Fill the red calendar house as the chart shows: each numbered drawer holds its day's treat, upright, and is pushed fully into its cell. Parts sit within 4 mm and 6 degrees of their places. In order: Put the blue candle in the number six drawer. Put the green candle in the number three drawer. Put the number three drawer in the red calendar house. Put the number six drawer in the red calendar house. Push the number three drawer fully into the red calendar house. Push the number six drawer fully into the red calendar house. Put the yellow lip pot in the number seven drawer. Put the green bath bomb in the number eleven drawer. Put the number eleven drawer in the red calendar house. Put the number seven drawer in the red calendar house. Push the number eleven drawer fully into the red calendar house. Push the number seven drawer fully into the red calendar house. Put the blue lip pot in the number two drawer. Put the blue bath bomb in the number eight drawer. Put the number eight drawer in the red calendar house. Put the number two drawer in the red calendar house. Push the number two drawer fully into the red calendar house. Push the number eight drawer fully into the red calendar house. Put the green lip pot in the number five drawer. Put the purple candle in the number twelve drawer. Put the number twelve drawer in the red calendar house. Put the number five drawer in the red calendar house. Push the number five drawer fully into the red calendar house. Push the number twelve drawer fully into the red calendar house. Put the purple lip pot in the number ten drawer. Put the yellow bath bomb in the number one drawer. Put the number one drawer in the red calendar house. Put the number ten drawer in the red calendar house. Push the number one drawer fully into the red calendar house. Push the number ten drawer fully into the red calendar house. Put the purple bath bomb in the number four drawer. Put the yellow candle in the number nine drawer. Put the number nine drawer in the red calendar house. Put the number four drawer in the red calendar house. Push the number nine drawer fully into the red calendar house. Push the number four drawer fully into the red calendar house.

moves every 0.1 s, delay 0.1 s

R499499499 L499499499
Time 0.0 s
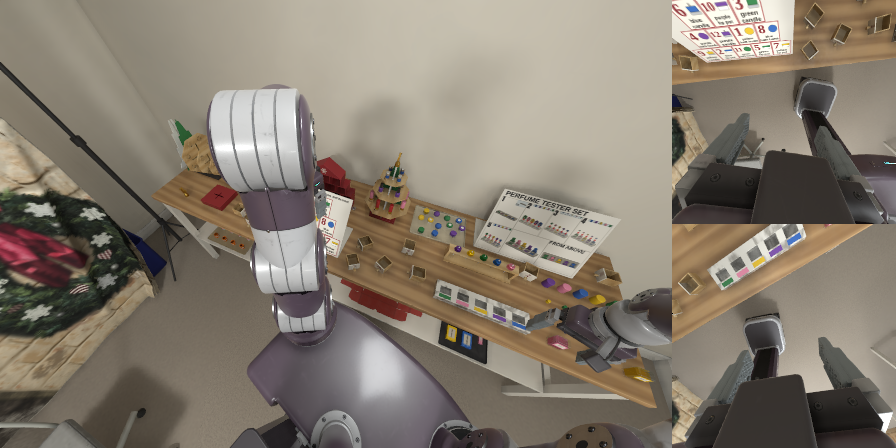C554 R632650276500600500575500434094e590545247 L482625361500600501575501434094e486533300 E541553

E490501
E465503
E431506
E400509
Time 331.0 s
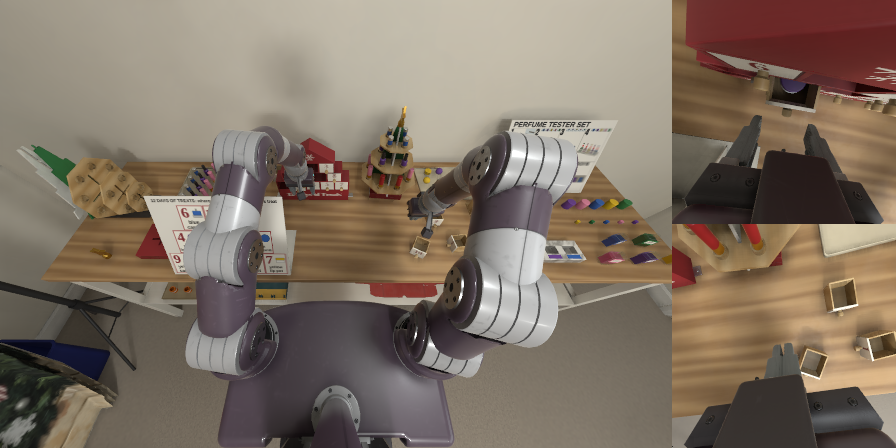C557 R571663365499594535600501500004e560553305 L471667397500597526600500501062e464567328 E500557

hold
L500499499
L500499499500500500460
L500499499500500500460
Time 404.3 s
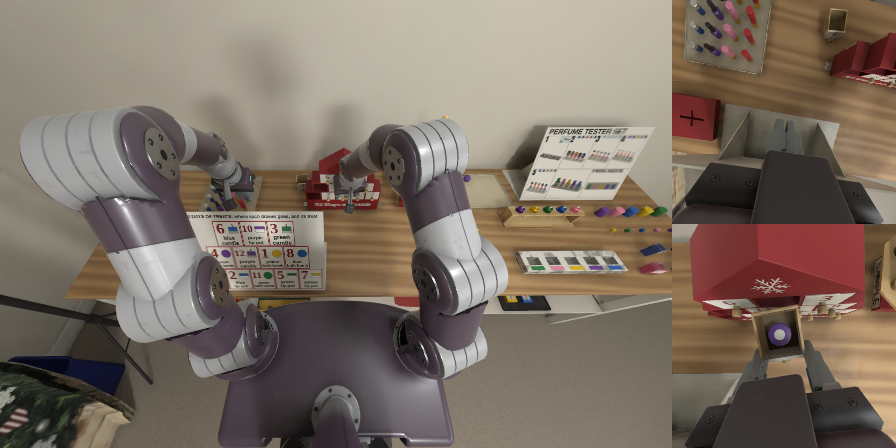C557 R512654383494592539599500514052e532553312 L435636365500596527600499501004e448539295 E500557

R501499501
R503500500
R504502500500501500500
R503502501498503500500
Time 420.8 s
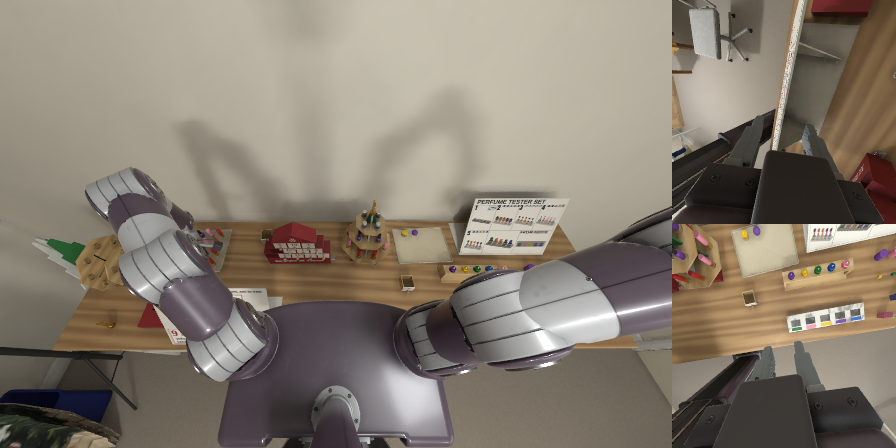C557 R622655295500596526600500500030e581543271 L386690314500587451500549587057e409580317 E500557

L500506496
L501513493
L502516491
L501516491
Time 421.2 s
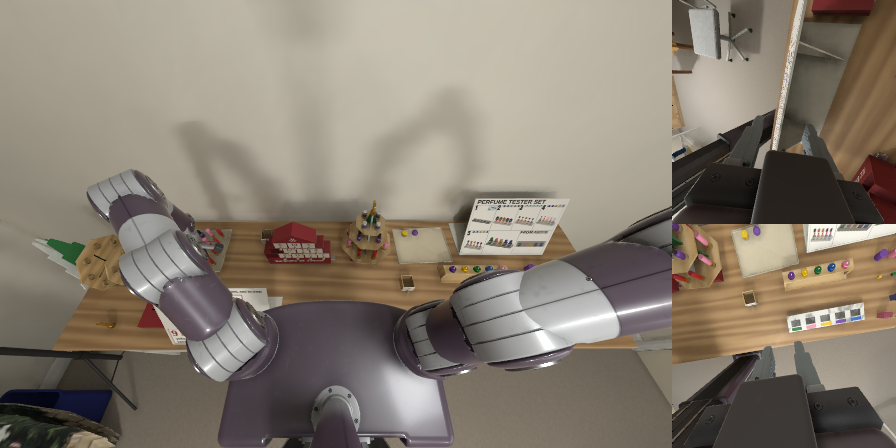C557 R622655295500596526600500500030e581543271 L386693313500587451500549587057e409582317 E500557

L501516491
L502515492
L501509495
hold
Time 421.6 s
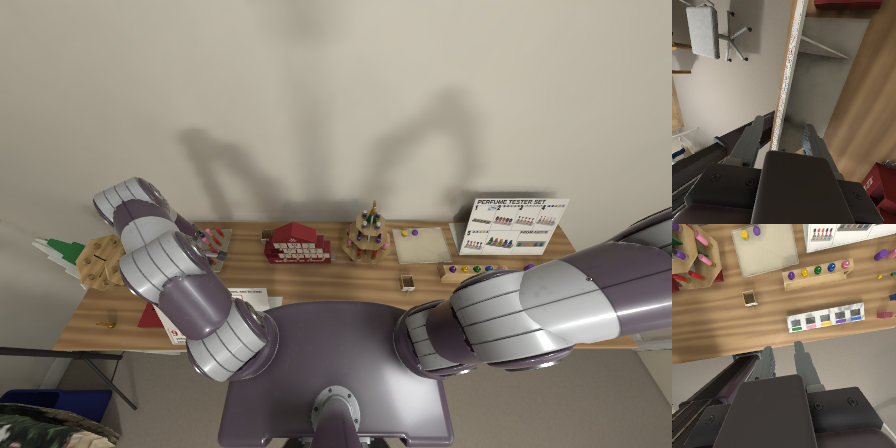C557 R622655295500596526600500500030e581543271 L387700309500587451500549587057e407587317 E500557

hold
L500499499500500500460
L500499499500500500460
L500499499500500500460
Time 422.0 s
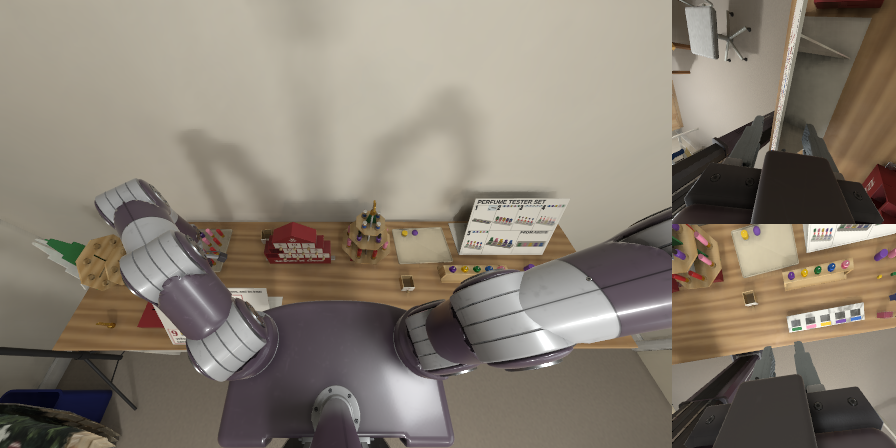C557 R622655295500596526600500500030e581543271 L387701309500587451500549587055e406587317 E500557

L500499499500500500477
L500500500
hold
hold
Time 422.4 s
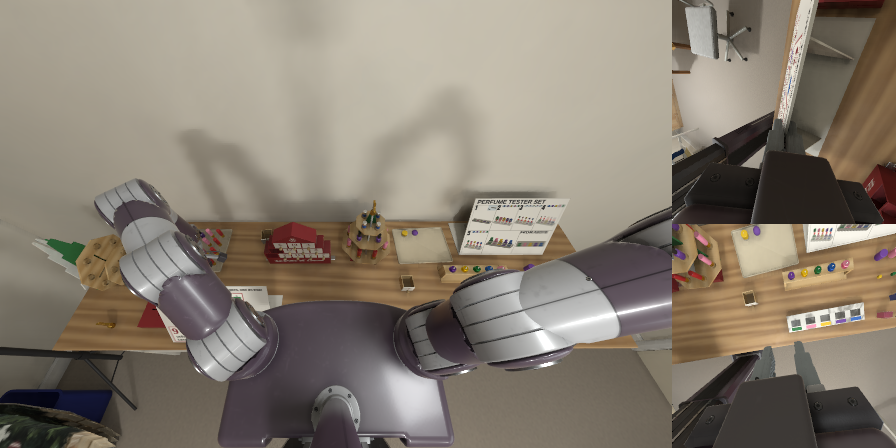C557 R622655295500596526600500500030e581543271 L387701309500587451500549587007e406587317 E500557

hold
L506499499
L512498498
L517497498
L519497499
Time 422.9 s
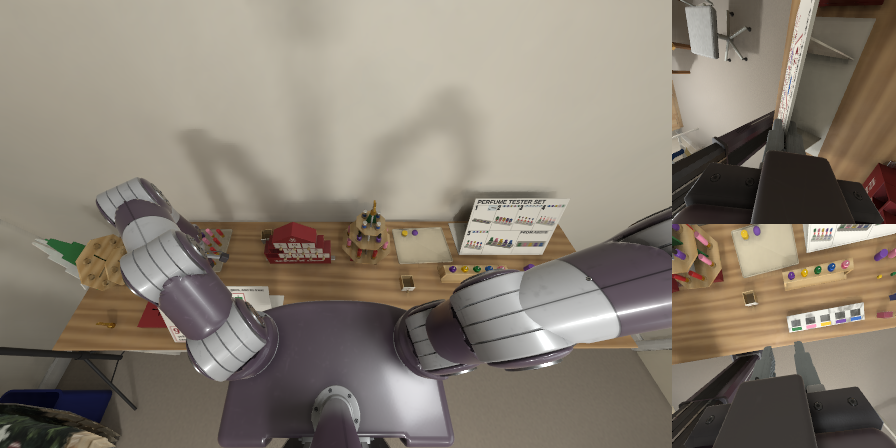C557 R622654295500596526600500500030e582543271 L389701309500587451500549587007e408587318 E500557

L524497498
L529498498
L532498499
L532499499
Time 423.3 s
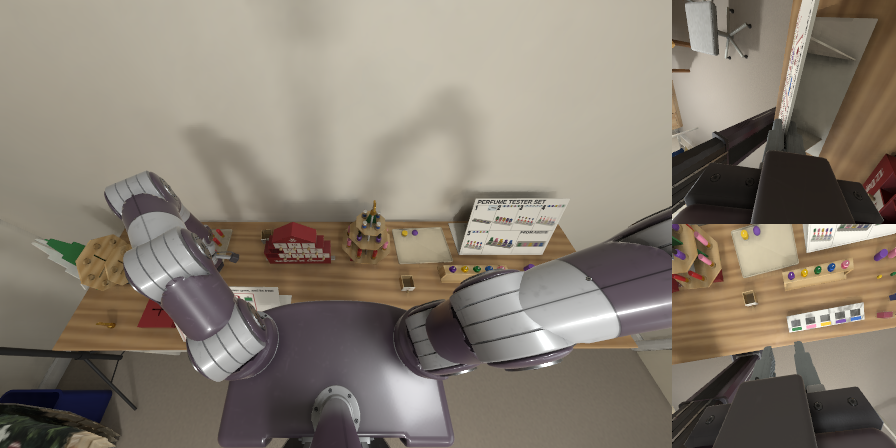C557 R622654295500596526600500500030e581543271 L399700309499587451500549587007e413584320 E500557

L532499499
L532499499
L532498499
L531499499
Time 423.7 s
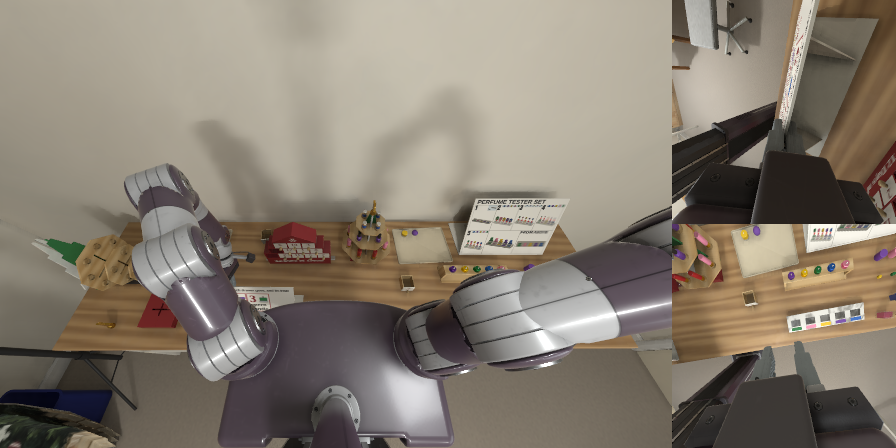C557 R622655295500597526600500500030e581543271 L412701309500587451501549587007e421583323 E500557

L531499499
L532498498
L532498498500500500500
L531499499
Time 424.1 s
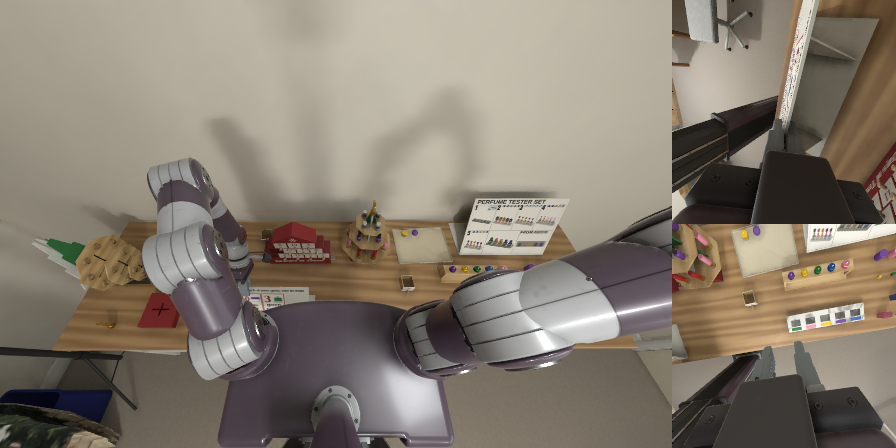C557 R622655295500597526600500500030e581543271 L424700309500587451500549587007e430581327 E500557

L531499499
L531499499
L531499499
L531499500
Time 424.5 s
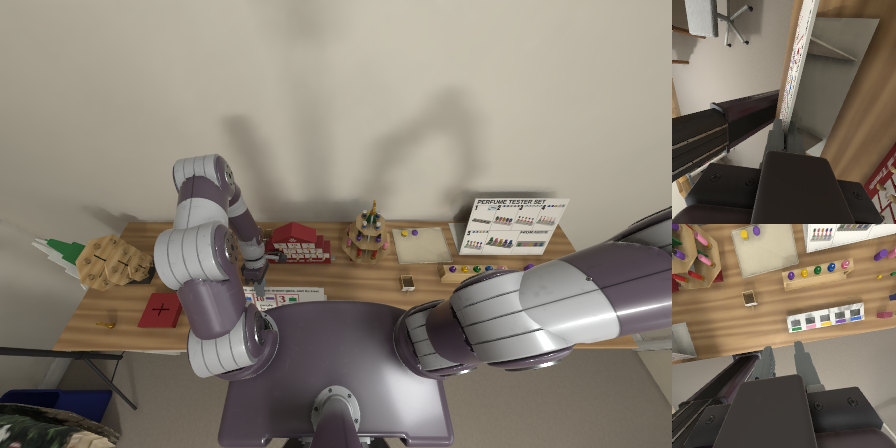C557 R622655295500597526600500500030e581543271 L439700308500587451501549587007e441581329 E500557

L531499499
L531499499
L531499499
L531499500
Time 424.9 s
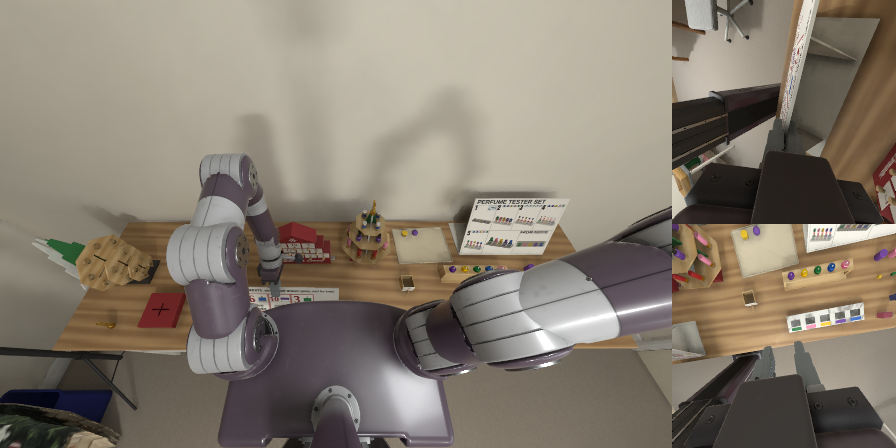C557 R622655295500597526600500500030e581543271 L450700308500587451501549587007e453581331 E500557

L531499500
L531499500
L530499499
L531499499
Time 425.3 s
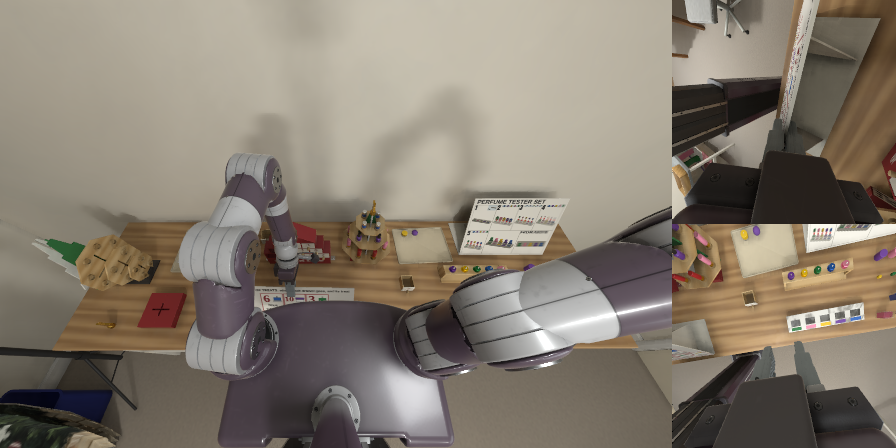C557 R622655295500597526600500500030e581543271 L465700309500587451501549587007e464581330 E500557

L531499500
L531499500
L531499500
L531499500
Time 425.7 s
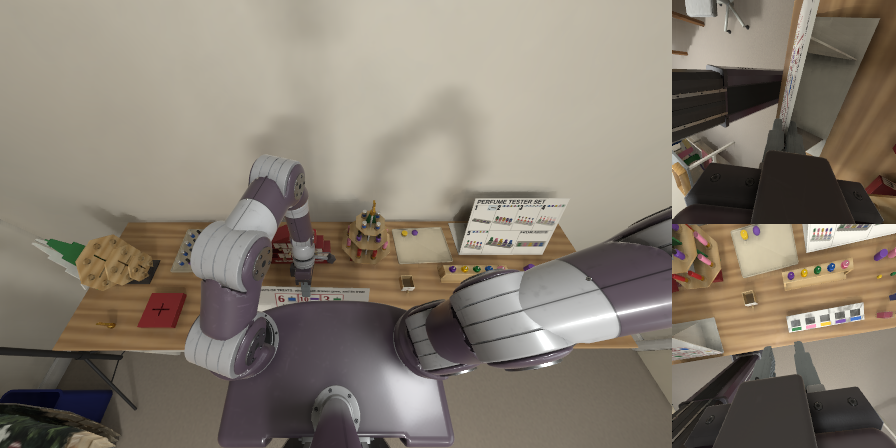C557 R622655295500597526600500500030e581543271 L478700308500587451501549587007e476581328 E500557

L530499500
L530499500
L530499500
L528499500
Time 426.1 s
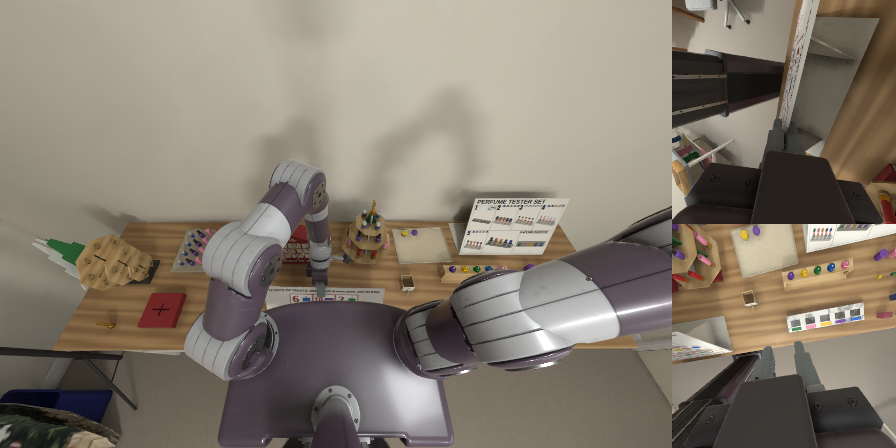C557 R622655295500597526600500500030e581543271 L491700308500587451501549587007e486582325 E500557

L521500500
L515500500
L511500500
L510500500
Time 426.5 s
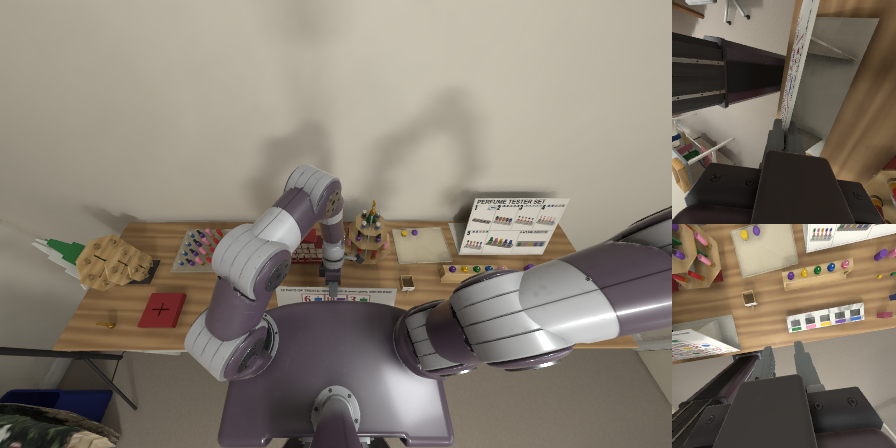C557 R622655295500596526600500500030e580543271 L501700309500587451501549587007e492583322 E500557

L510500499
L509500499
L506500500
L502500500501500501540
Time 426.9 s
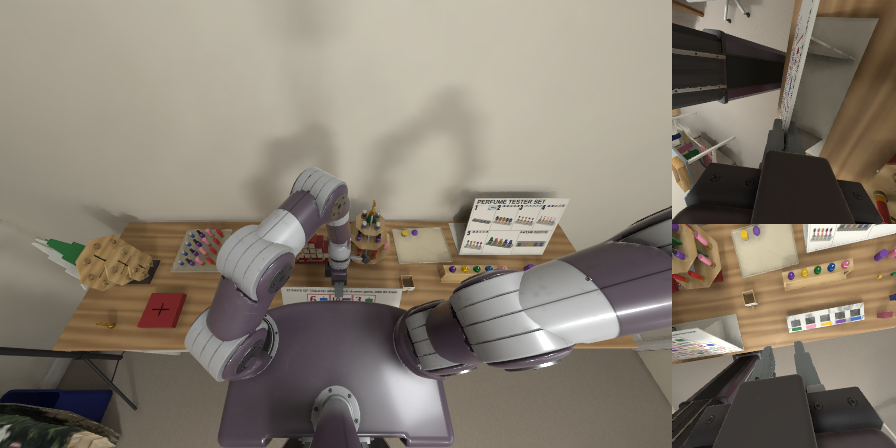C557 R622655295500596526600500500030e580543271 L506701308500587451501549587007e495584321 E500557

L499500499501500501540
L498499499500500500528
hold
hold
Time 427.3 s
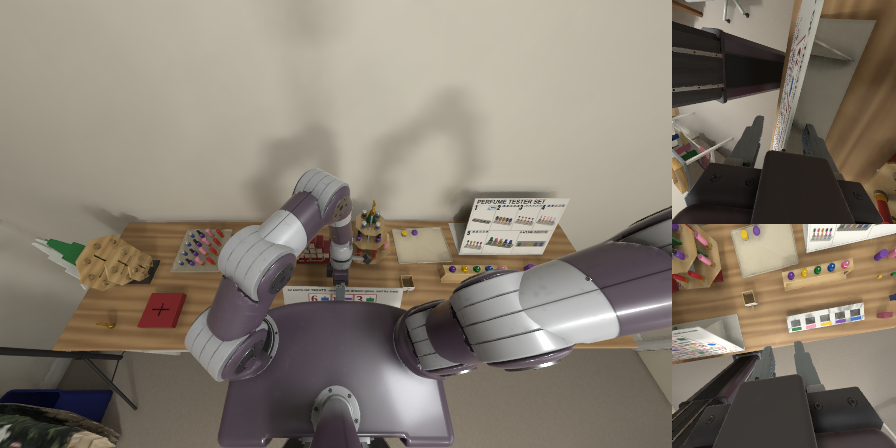C557 R622655295500596526600500500030e580543271 L506701308500587451501549587056e495584321 E500557

hold
L499489506
L497478512
L493473515501502499500
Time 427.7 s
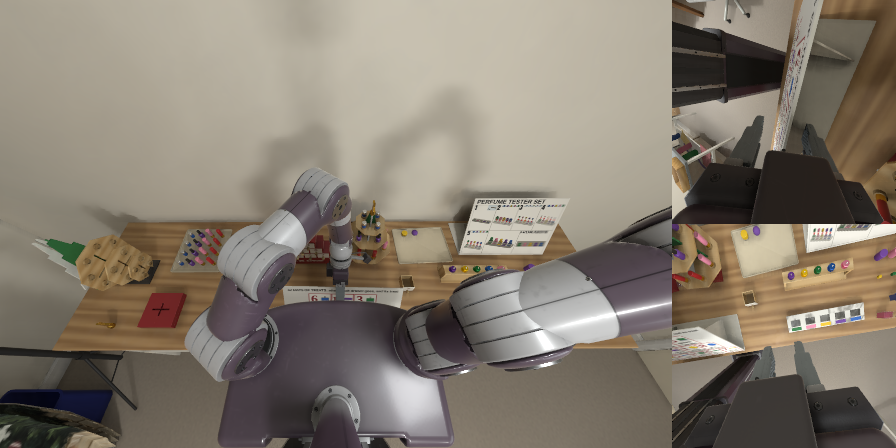C557 R622655295500596526600500500030e580543271 L506699310500587451501549587056e495583321 E500557

L485474514502507498500
L469478511504516496500
L454484508506525494500
L446486506507530493500
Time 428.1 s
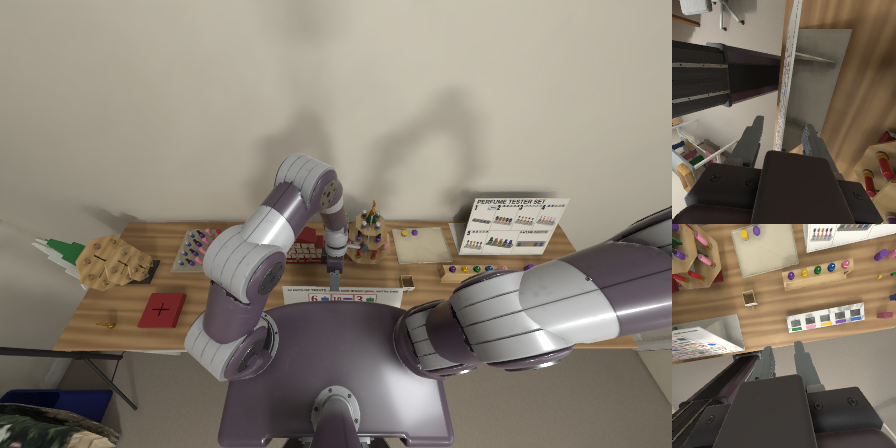C557 R622655295500596526600500500030e580543271 L500689316498589455512545588056e488573320 E500557

L445487506508531493500
L444486506508531493500
L445486506508531493500
Re499500500 L446487506508531493500e465478492
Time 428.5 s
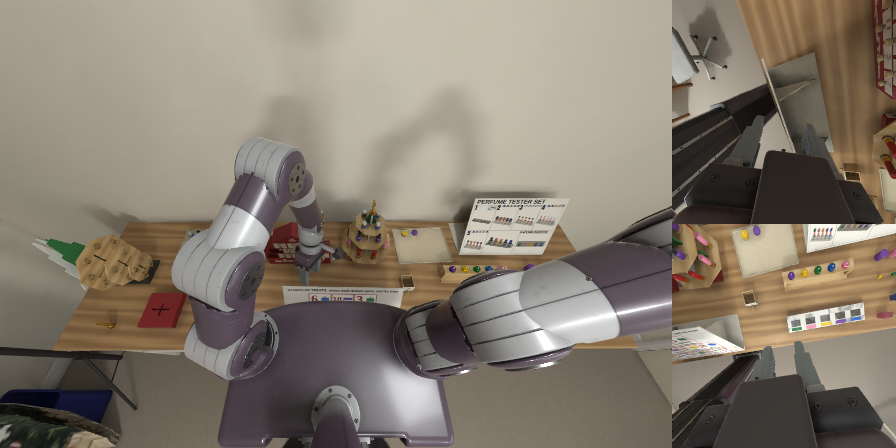C557 R622655295500596526600500500030e581543271 L478683319492594468553532579056e475563317 E500557

L447487507508531493500
L446486507508531493500
L447486507508531494500
L448486506508531494500
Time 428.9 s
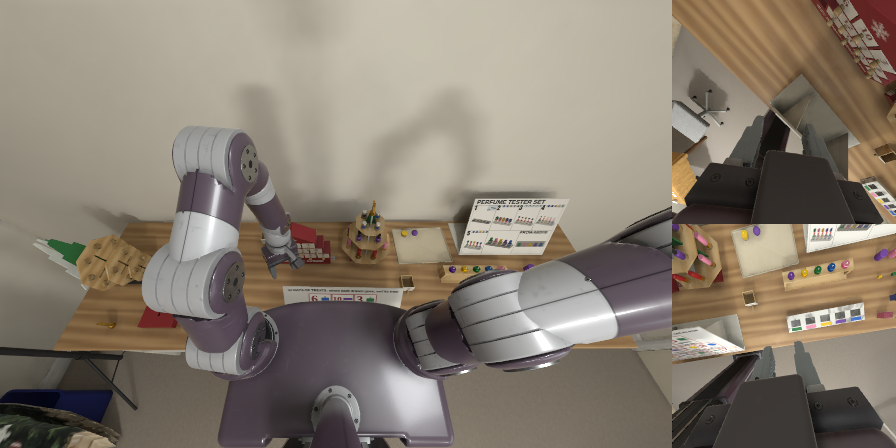C557 R622655295500596526600500500030e581544271 L456678322492598483585515551056e459555313 E500557

L449486507508530493500
L454487506507527494500
L461489505506523496500
L477494503503514498500
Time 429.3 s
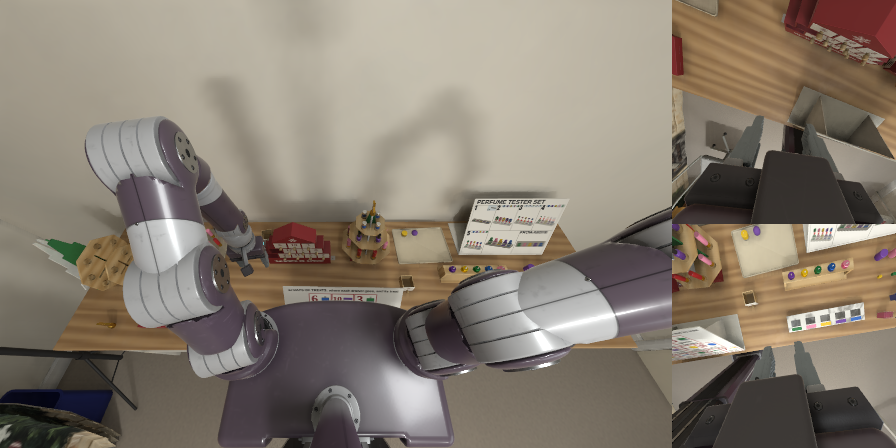C557 R622655295500596526600500500030e581544271 L435673325498600497599502513056e442549307 E500557

L491498501501505500500
hold
L500499500
hold
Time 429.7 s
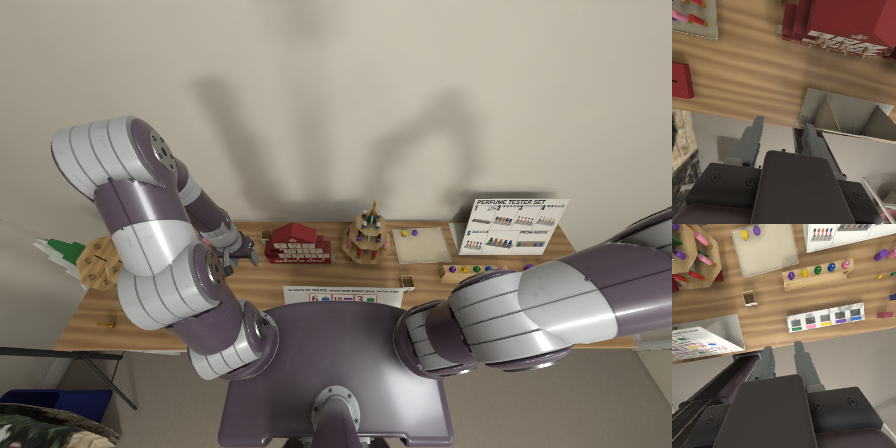C557 R622655295500596526600500500030e581544271 L430671325500600500600500500056e439548305 E500557

B502495500
B505487500
B508478500
B511470500
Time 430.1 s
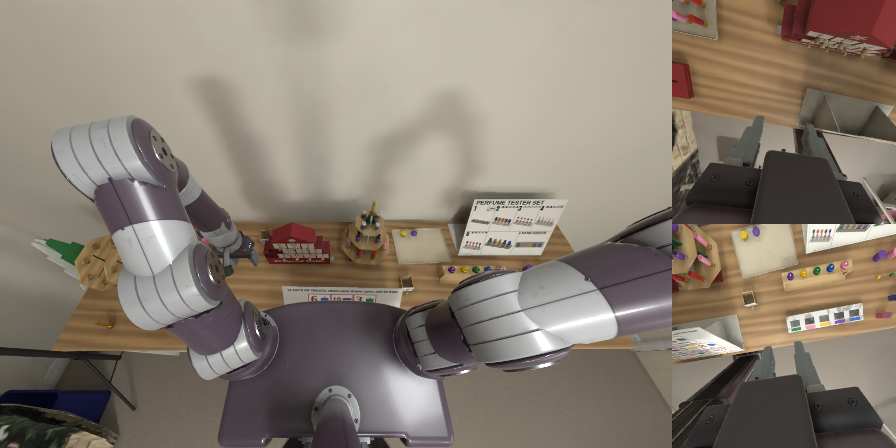C557 R623654295501596526600499500030e583544272 L430671326500600500600500501056e440548306 E500557

B514461500
B517453500
B519447500
B521442500
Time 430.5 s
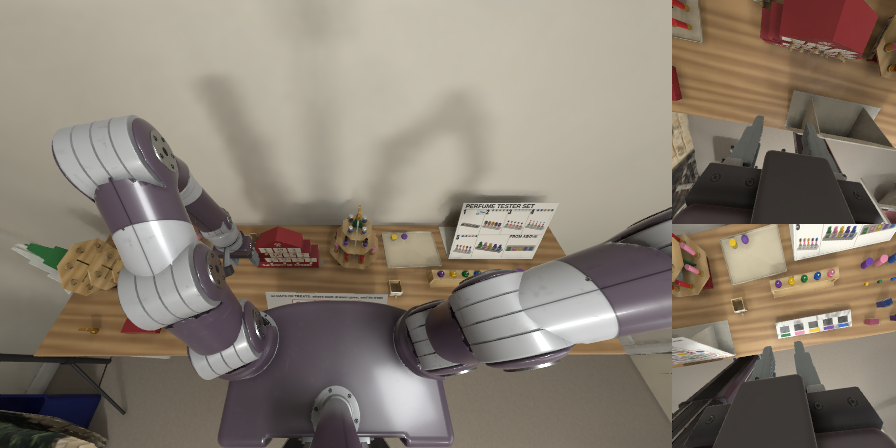C557 R623655295500596526600500500030e582544271 L430671326500600500600500501056e440548305 E500557

B522437500
B523435500
B524432500
B525432499
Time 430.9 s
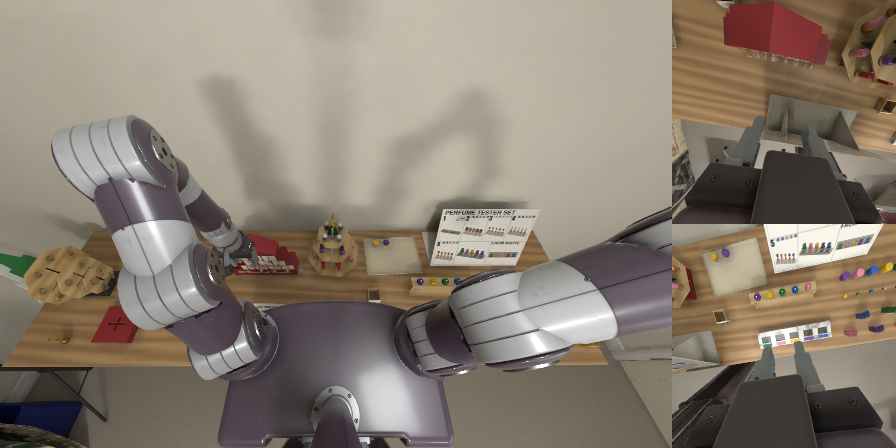C557 R623655295500596526600500500030e581544271 L430671326500600500600500501056e439548305 E500557

B524433499
B523436500
B521440500
B520445500
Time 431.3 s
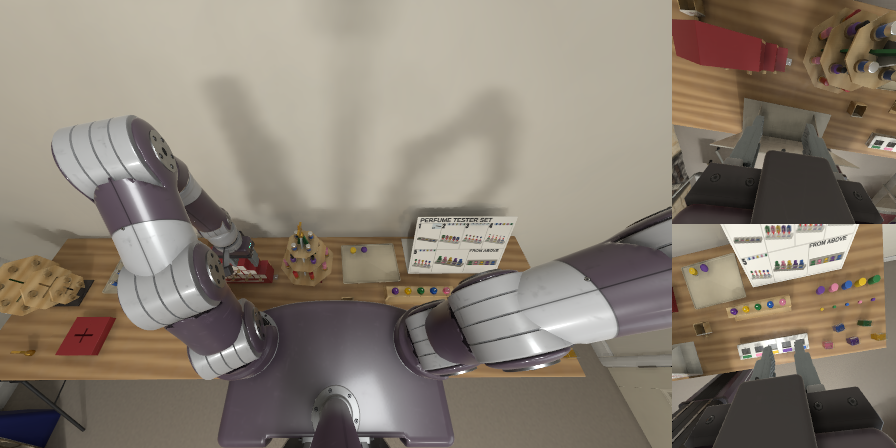C557 R622655295500597526600500500030e580544271 L429671325499600500600501501056e438548304 E500557

B518450500
B516457500
B513465500
B510473500
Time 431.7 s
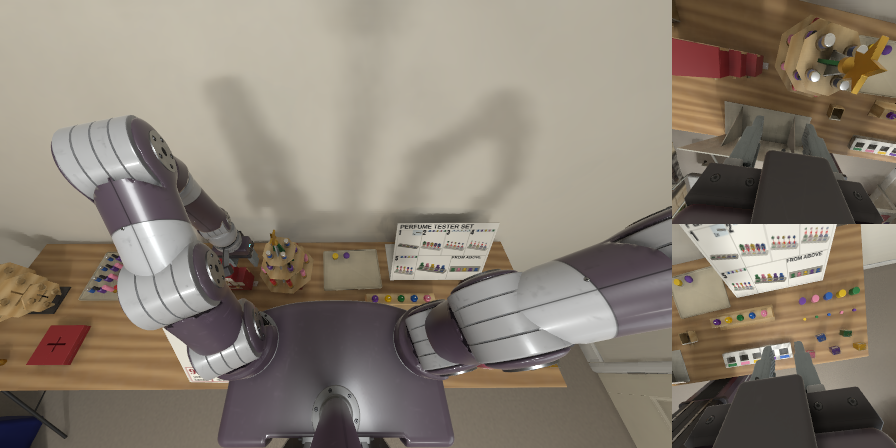C557 R622655295500597526600500500030e580544271 L429671325499600500600501501056e437548305 E500557

B506483500
B503491500
hold
hold
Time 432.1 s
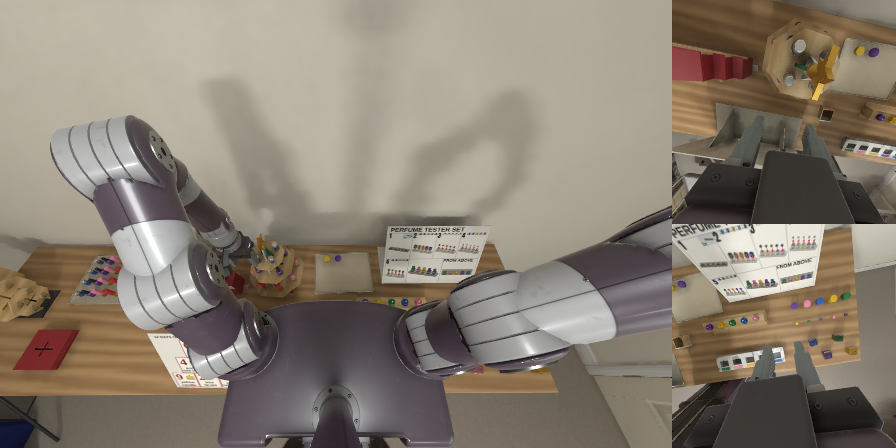C557 R621655295500597526600500500030e579544270 L428671325499600500600501501056e436548304 E500557

hold
hold
hold
L512492504500502500487
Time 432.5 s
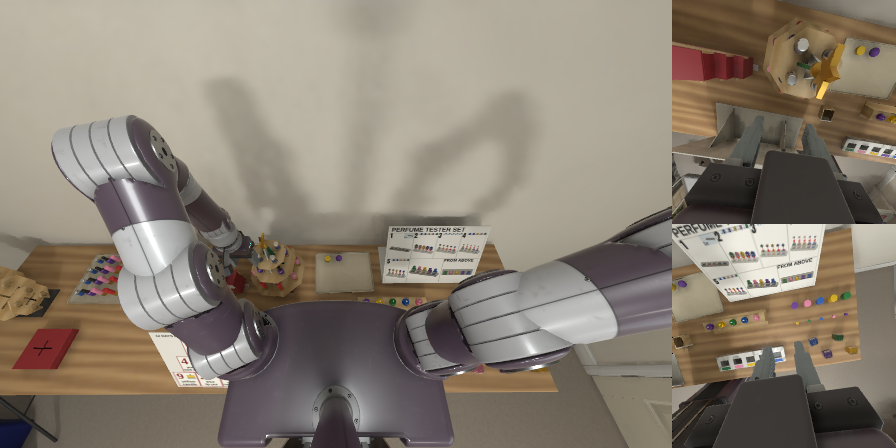C557 R623655295500596526600500500030e582544271 L430671326500600500600500501056e439548305 E500557

L524485507500505500500
L537487511500508500500
L547493514500510500500
L552497517500511499500
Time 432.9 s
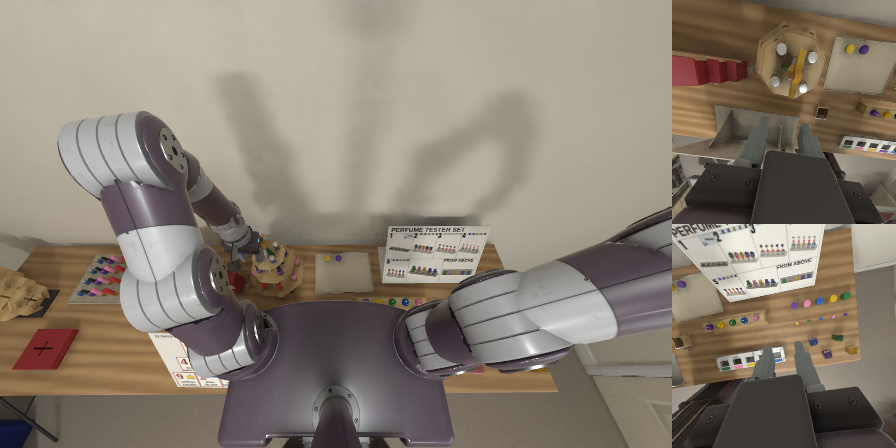C557 R622655295500596526600500500030e581544271 L439667329499600500600501494043e446545303 E500557

L553498518500511499500
L554498518500511499500
L553500518500511498500
L551506518500512498500
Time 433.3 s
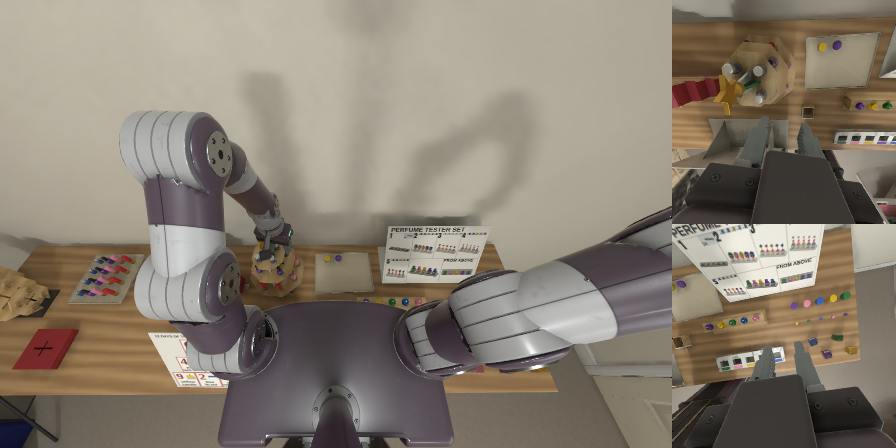C557 R622655295500597526600500500030e581544271 L460666336498600500598502479043e459546306 E500557

L548514520500512498500
L543524522500512499500
L537532523500513499500
L530540523500512498500
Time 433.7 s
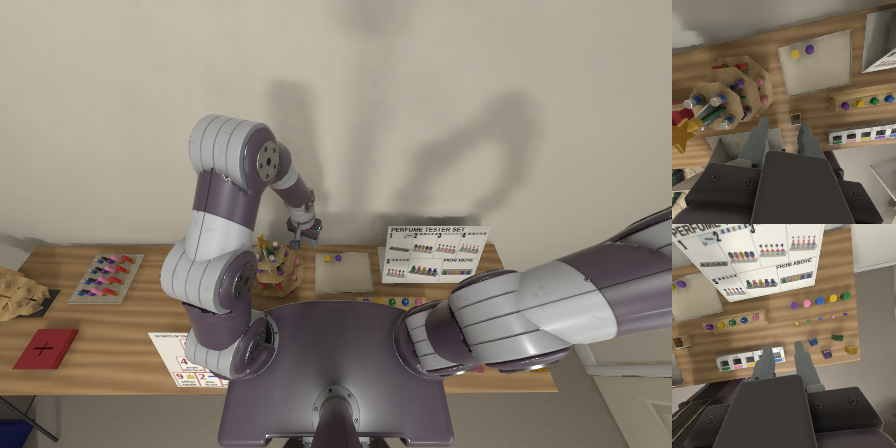C557 R622655295500596526600500500030e580544271 L481672345498600500593501463043e471553314 E500557

L525544523501512498500
L523546522501511499500
L523546522501511499500
L523546522501511499500
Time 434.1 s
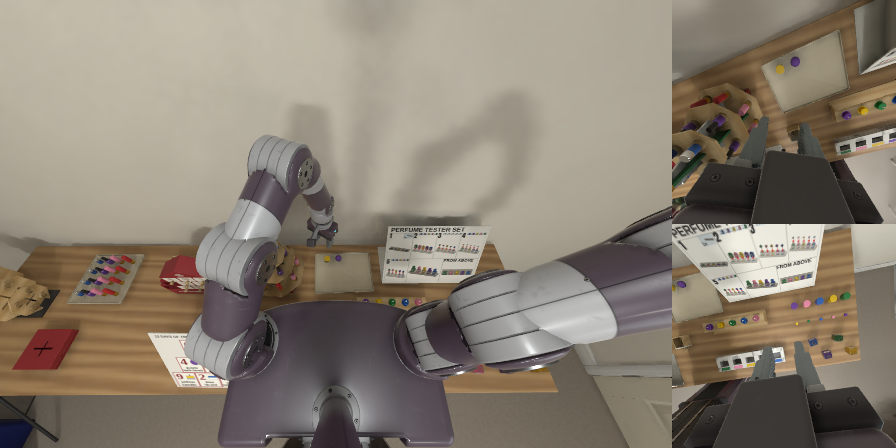C557 R622655295500596526600500500030e580544271 L491687353499600499586500449043e480570325 E500557

L521546521501511499500
L519548518501510499500
L517550516501509499500
L512552512501507499500
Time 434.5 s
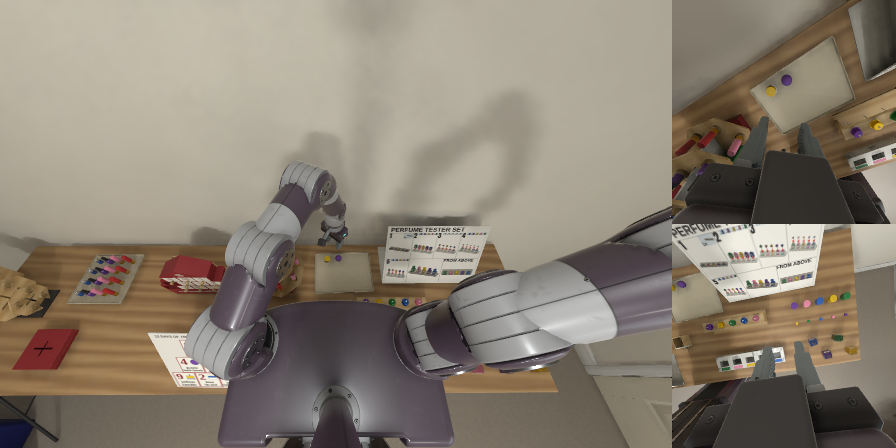C557 R622655295500596526600500500030e580544271 L501709363499600499576500435043e487591332 E500557

L508555509501505499500
L505556505
L502555501
L500549499
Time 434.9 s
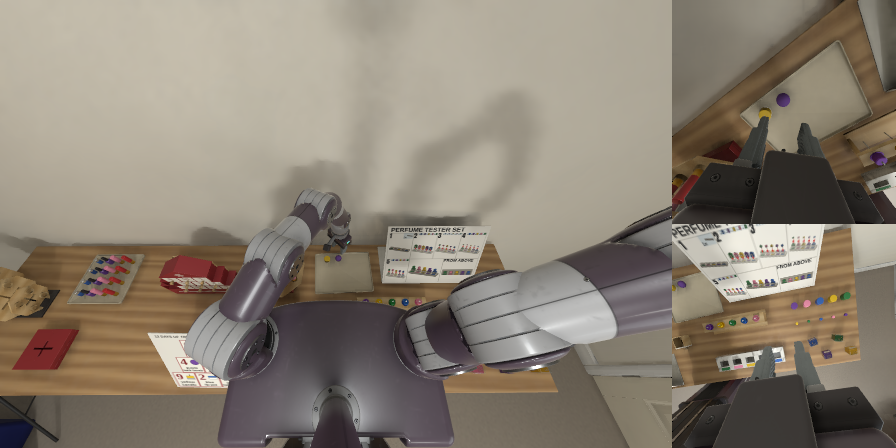C557 R622655295500596526600500500030e580544271 L506731368499600499571500430043e490615334 E500557

L499540499
L499523500
L499509499
L499501499
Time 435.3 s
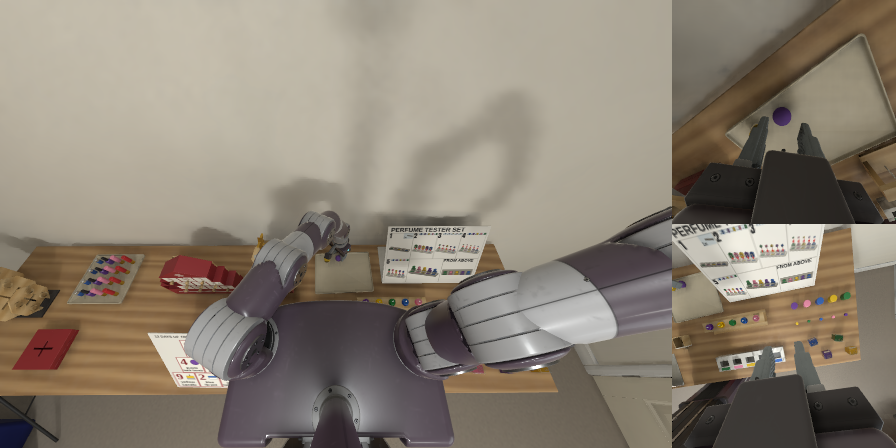C557 R622655295500596526600500500030e580544271 L506748368499600499571500430043e489633332 E500557

hold
hold
hold
L498509500
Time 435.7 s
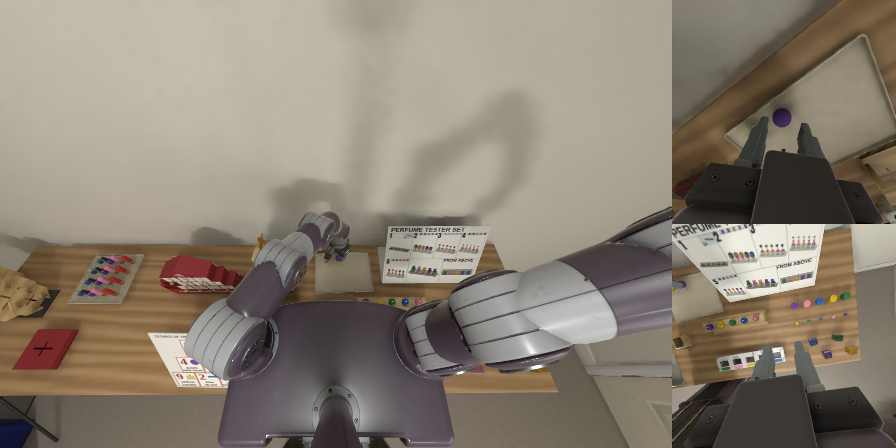C557 R622655295500596526600500500030e580544271 L506748368500600500571500430043e489633332 E500557

L497517501501501499500
L497521500
L498517500
L499510499
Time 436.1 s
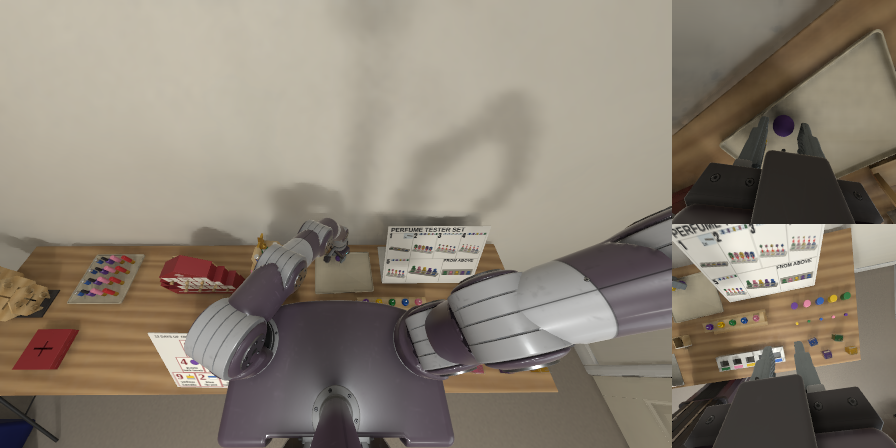C557 R622655295500597526600500500030e580544271 L505755368500600500570500429043e487641330 E500557

hold
hold
L499500499500500500460
L499500499500500500460
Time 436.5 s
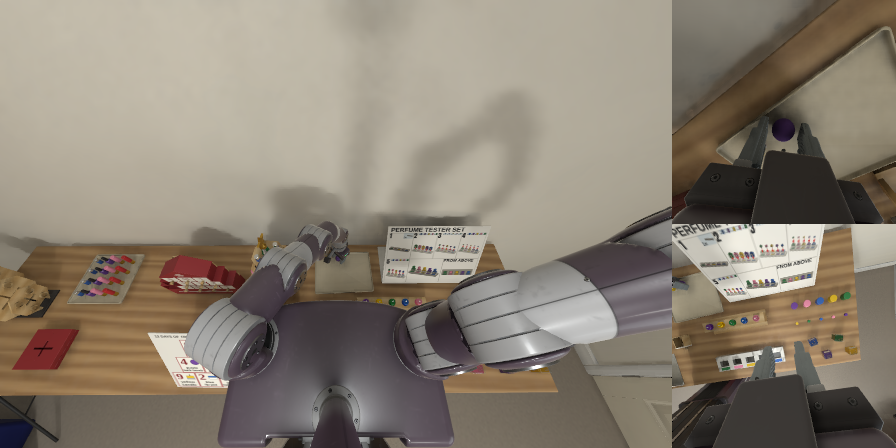C557 R622655295500596526600500500030e580544271 L505757368500600500571500429042e487644329 E500557

L499499499500500500469
hold
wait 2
R485499509499498500513 L499483499
R471499520498496500500 L499466499
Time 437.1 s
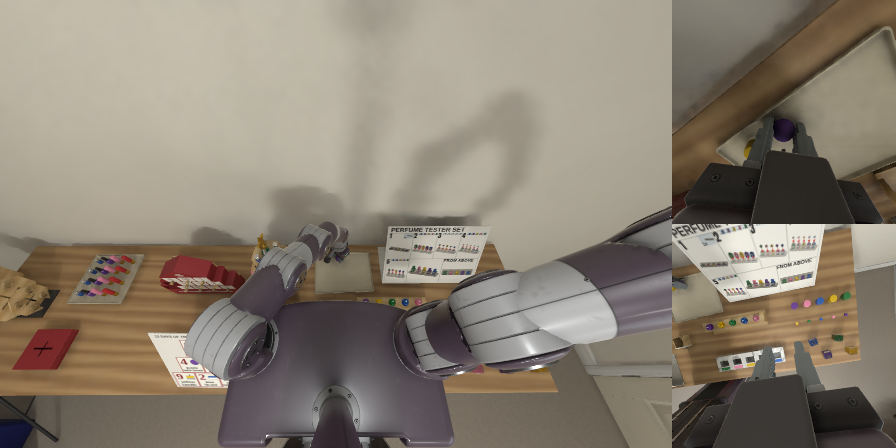C557 R622655295500597526600500500030e580544271 L505757368500600500571500429030e487645329 E500557

R461499529498495499500 L499452500500499500500
R455499533498494499500 L496447498
R452499535497493499500 L488444498
R453498534497493500500 L478446497
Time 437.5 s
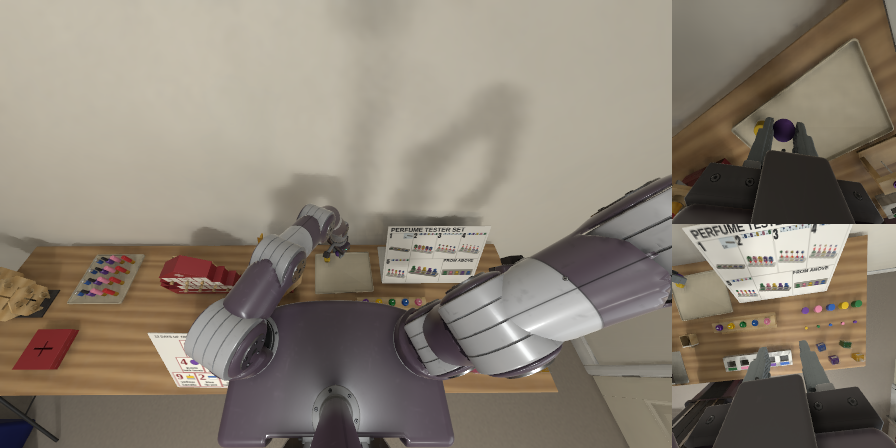C557 R608655306500597522600499506043e572541276 L505740368501600501571501430030e489623334 E500557

R453498534498493500500 L470449497
R453498534498493500500 L464452496
R453499535498493501500 L461454496
R453498536498494501500 L461454496
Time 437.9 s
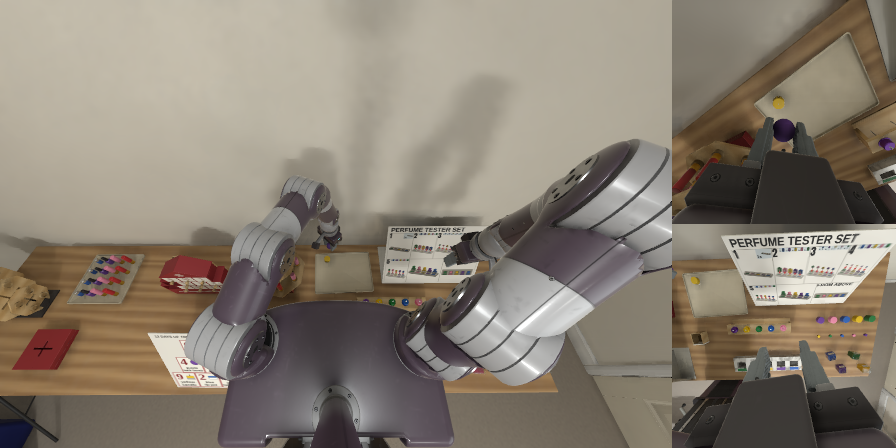C557 R589655321499599517599498516043e565539282 L494719367501600501571500430030e482600336 E500557

R453498535498494500500 L462454496
R453498535498493500500 L461454496
R453499535498493501500 L461455496
R452501535498493501500 L461454496
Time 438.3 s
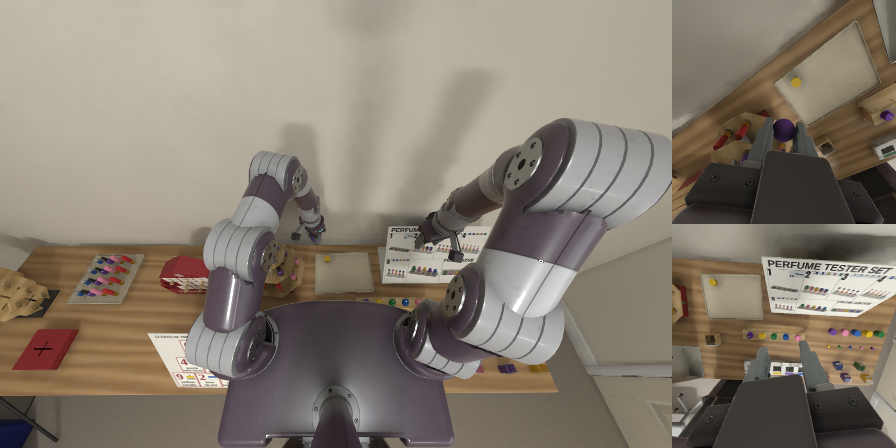C557 R570655336499599512597498525043e559540292 L478700366501600501571500430030e471581333 E500557

R451505532498494501500 L461454496
R450510528498494500500 L461454496
R450517523499494500500 L462454496
R450523519499494501500 L462454496
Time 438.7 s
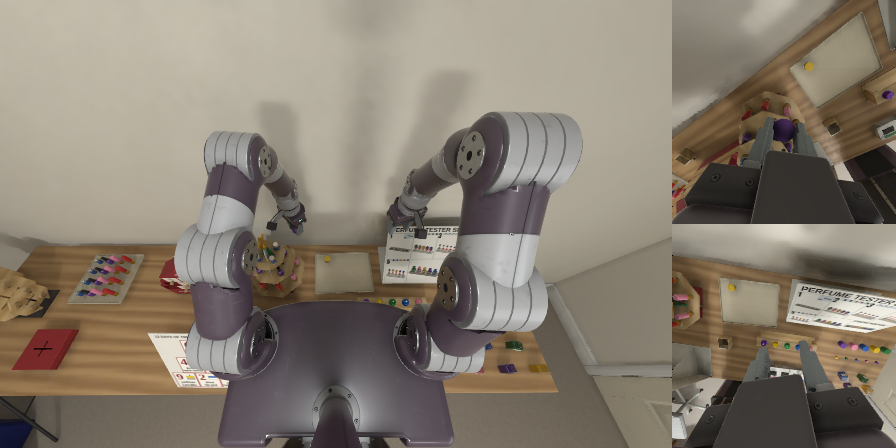C557 R550658350498600507594499533043e550544303 L463681364501600501571500430030e460565326 E500557

R451528515499495501500 L461453497
R452530512499496500500 L461455496
R452532510499496500500 L461456494499500500500
R452533509499496500500 L459459491
